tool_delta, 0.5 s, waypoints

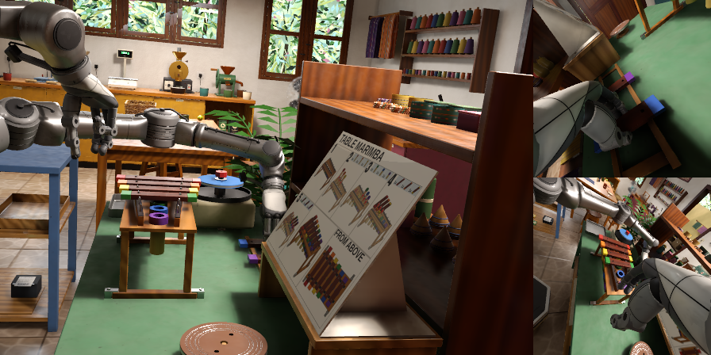R -316 185 984, -1 100 0, 37 1 93, 50, tips 13 18 134, 25 84 135, 7 84 135, -11 44 71. L 48 494 1461, 0 100 0, -19 0 98, 32, tips 15 -27 134, 25 -75 135, 7 -75 135, -11 -44 69. Base. Camera 521, 2 21 98, 100 -9 0

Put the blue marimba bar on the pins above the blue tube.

R500500500500500500499t499499500i500500500m500500500r500500500 L500499484500500500485t501484496i499508498m499510497r500499494 B500500500
